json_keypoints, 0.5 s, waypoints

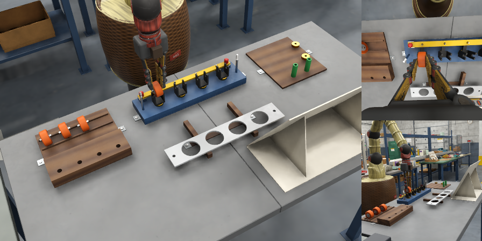R 433 -276 128, -1 0 -100, 24 97 0, 24. Camera 1237 -832 992, -53 43 -73, 67 74 -5
{"arm": {"points": [433.7, -275.7, 247.9, 427.6, -297.2, 128.0, 438.2, -254.8, 127.8]}}

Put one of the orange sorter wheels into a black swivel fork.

{"arm": {"points": [433.5, -274.7, 223.0, 428.6, -292.1, 103.1, 437.0, -258.2, 102.9]}}
